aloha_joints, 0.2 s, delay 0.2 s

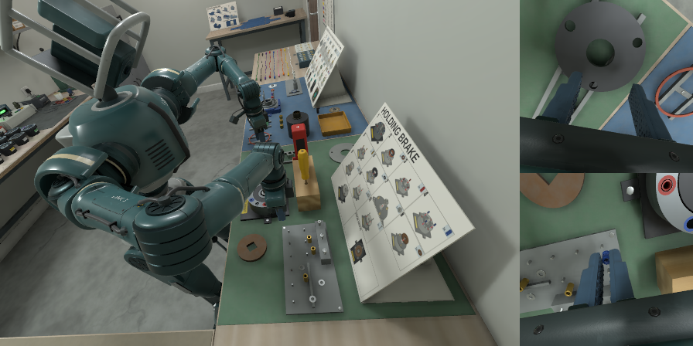R joints 100 27 -112 108 -87 71 -107, 407 -76 83, 1 0 -100, -11 99 0, 9. L joints 101 80 -113 138 -98 80 -95, 296 290 88, 0 0 -100, -44 90 0, 53. Torso joints 419. Base. Camera 526 -527 637, -24 73 -64, 97 14 -20
[1.763, 1.389, -1.972, 2.402, -1.704, 1.405, -1.663, 0.48, 1.750, 0.465, -1.946, 1.888, -1.512, 1.241, -1.871, 0.08, 0.419, 0.000, 0.000, 0.000]

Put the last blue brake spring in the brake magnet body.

[1.764, 1.388, -1.972, 2.403, -1.704, 1.405, -1.663, 0.48, 1.722, 0.228, -1.883, 1.778, -1.486, 1.269, -1.739, 0.00, 0.419, 0.000, 0.000, 0.000]
